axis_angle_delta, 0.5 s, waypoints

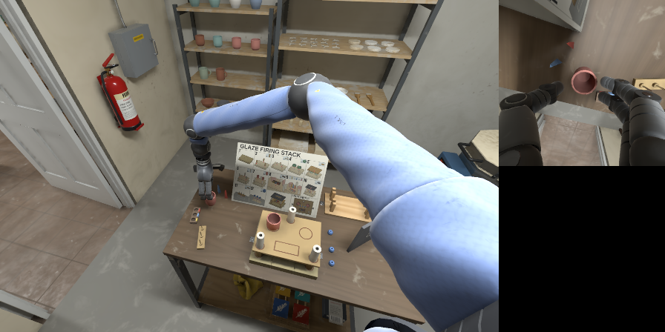R 863 -11 96, -1 0 -100, -96 27 1, 63, tips 0 -44 176, 15 42 178, -15 42 178. Base. Camera 140 -25 906, 71 -18 -69, -25 -97 0

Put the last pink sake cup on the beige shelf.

position: -0.2 0.2 -5.2; rotation: -0.62 0.35 -0.70 0.7; gripper: 6.4; thumb: 0.0 0.0 0.0; index: 0.0 0.0 0.0; middle: 0.0 0.0 0.0
base: 0.0 0.0 0.0
